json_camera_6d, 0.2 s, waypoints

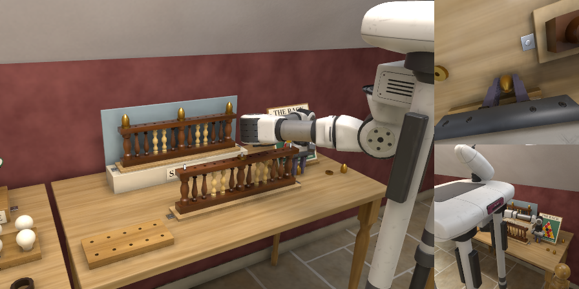R 326 107 1456, -3 93 36, -90 13 -42, 26. Base. Camera 635, 3 -93 -36
{"arm": {"position": [0.326, 0.107, 1.456], "rotation": [0.439, 0.336, -0.833, -0.898, 0.132, -0.420], "gripper": 0.026}, "base": [0.000, 0.000, 0.000]}

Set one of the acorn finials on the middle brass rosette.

{"arm": {"position": [0.326, 0.107, 1.456], "rotation": [0.440, 0.337, -0.832, -0.898, 0.133, -0.420], "gripper": 0.000}, "base": [0.000, 0.000, 0.000]}
